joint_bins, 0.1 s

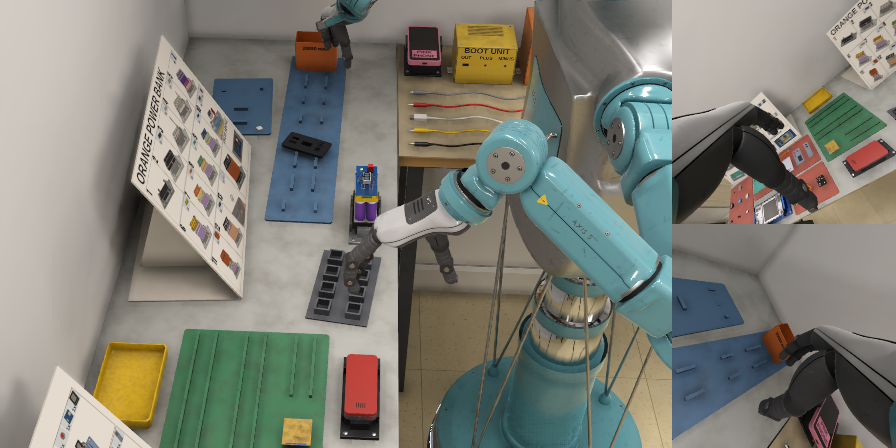R joints 105 69 -122 111 53 -88 116, 426 -465 951, -10 -4 -99, 35 -94 0, 65, tips 15 7 124, 24 87 125, 6 87 125. L joints 11 83 27 124 82 -89 31, 393 409 1180, 0 0 -100, -100 0 0, 96, tips 15 12 123, 21 -106 124, 4 -106 125. Torso joints 350. Base. Camera 518 1210 1997, -4 -74 -67, -100 5 1

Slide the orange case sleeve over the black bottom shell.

124 128 131 110 133 133 128 174 128 128 128 128 128 128 128 128 128 128 128 128 128 128 128 128 255 128 128 128 128 128 128 128 128 128 128 128 128 128
